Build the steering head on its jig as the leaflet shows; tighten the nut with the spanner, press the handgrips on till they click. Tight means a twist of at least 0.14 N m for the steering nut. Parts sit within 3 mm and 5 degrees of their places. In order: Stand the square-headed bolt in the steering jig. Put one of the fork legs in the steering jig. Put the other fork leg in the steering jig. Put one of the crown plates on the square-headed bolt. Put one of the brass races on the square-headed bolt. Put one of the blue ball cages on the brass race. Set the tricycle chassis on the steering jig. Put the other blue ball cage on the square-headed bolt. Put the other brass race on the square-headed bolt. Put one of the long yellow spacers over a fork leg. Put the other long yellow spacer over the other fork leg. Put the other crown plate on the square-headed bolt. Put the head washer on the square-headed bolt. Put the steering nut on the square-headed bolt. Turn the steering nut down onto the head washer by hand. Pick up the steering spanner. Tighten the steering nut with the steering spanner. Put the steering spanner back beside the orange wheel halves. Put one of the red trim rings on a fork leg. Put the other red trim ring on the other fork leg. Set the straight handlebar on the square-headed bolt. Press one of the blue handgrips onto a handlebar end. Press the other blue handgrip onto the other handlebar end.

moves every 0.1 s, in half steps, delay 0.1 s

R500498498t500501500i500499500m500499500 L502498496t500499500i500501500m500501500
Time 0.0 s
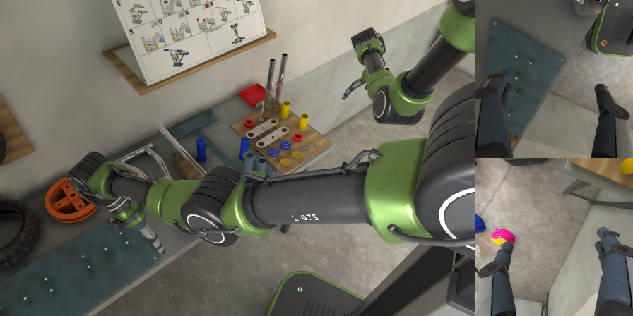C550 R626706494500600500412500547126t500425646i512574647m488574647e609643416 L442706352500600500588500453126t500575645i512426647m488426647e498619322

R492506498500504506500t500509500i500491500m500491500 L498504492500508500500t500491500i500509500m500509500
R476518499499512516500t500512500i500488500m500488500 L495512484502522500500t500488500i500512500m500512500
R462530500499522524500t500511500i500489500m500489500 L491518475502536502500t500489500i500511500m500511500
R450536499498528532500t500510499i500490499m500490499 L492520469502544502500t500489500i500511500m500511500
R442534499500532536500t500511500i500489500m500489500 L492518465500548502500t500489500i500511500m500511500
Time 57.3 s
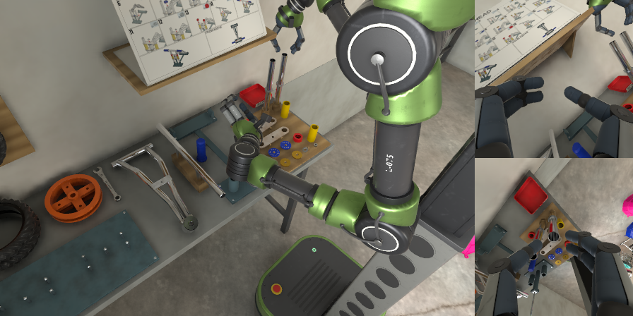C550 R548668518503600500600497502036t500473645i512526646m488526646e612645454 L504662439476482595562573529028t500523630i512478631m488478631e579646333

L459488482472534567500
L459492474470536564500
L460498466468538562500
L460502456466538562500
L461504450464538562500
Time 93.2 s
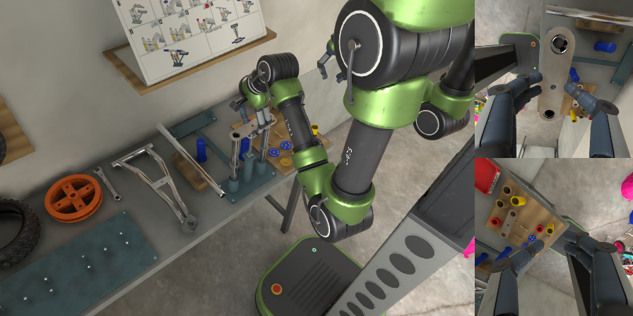C550 R586674488500600500600500490030t500476645i512523647m488523647e639650414 L516672424502600498434503575032t500524645i512475646m488475647e558651340

hold
hold
L502516498
L502532498
L502540498
L502536498t500490498i500510497m500511497
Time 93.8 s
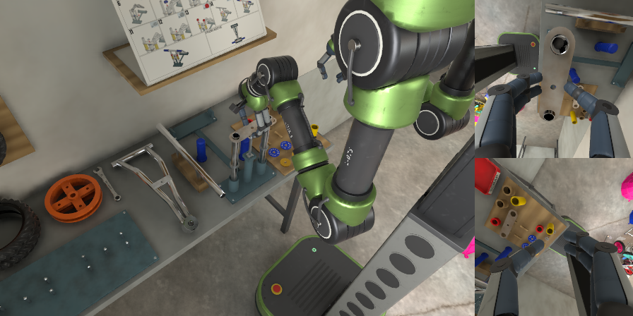C550 R586674488500600500600500490030t500476645i512523647m488523647e639650414 L516675424502600498434503575032t500524645i512475646m488475647e558651338

L502530498500498500500
L502528498500492500500
L502532498500480500500
L500538498502468502500
L500542498502458502500
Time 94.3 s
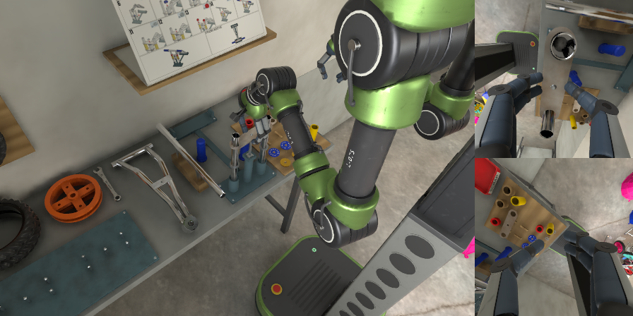C550 R586674488500600500600500490030t500476645i512523647m488523647e639650414 L516682424503600498431503572032t500525645i512476646m488475646e559650336

L500544496500456500500
L502546498500458500500
L502550498500464500500t500489496i500506498m500513496
L502560498500476500500i500501500
L502570498500486500500
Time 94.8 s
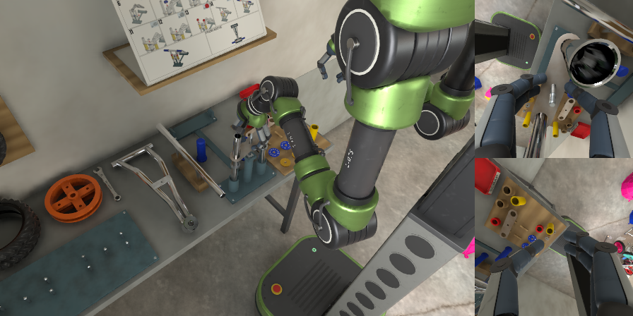C550 R586674487500600500600500490030t500476645i512523647m488523647e639650414 L516691424503600500414503551031t500525645i512481644m488472647e558650336

L500562496t500489497i500506499m500510497
L500546494t500495499m500504499
R502498496 L500526494t500502501i500499500m500497501
L502512496t500507502i500496501m500494502
Lt500508501i500494500m500493501
